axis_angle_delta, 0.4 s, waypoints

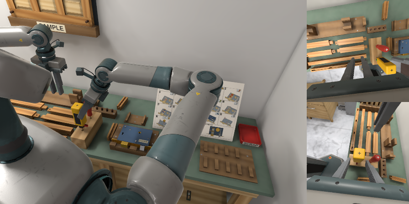R 409 213 201, -13 48 -87, 97 26 0, 60. L 425 385 231, -1 0 -100, 28 -96 0, 24. Base. Camera -41 -332 805, 69 34 -64, 47 -88 5

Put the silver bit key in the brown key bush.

right position: 2.9 -6.3 1.5; rotation: -0.32 0.17 -0.93 15.8
left position: 0.0 0.0 0.0
base: 0.0 0.0 0.0
